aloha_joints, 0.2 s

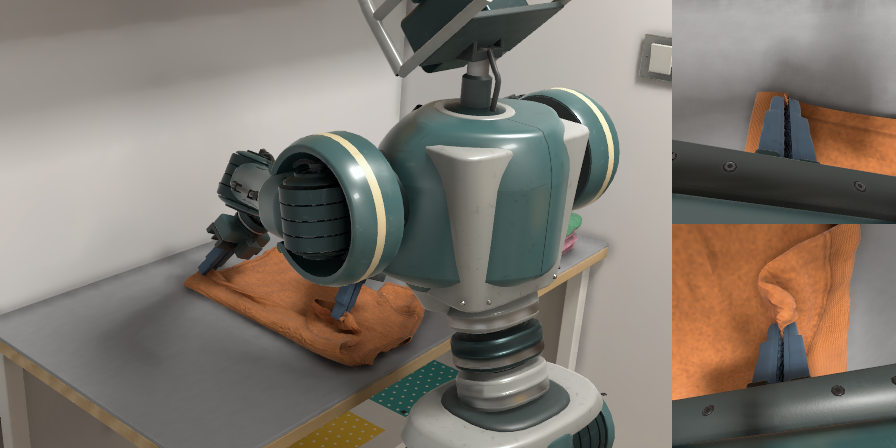R joints 81 43 -111 120 -104 45 -109, 342 -63 814, -1 43 -90, -12 89 43, 3. L joints 79 -16 -120 33 65 -72 -114, 633 21 813, 48 42 -77, 14 -90 -41, 3. Torso joints 381. Base. Camera -732 873 1545, 71 -60 -37, -64 -77 4
[1.373, -0.276, -2.096, 0.583, 1.131, -1.254, -1.989, 0.03, 1.413, 0.748, -1.946, 2.086, -1.819, 0.781, -1.904, 0.03, 0.381, 0.000, 0.000, 0.000]

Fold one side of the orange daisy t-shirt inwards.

[1.380, -0.260, -2.091, 0.613, 1.130, -1.244, -1.968, 0.01, 1.421, 0.728, -1.949, 2.090, -1.847, 0.810, -1.864, 0.00, 0.381, 0.000, 0.000, 0.000]
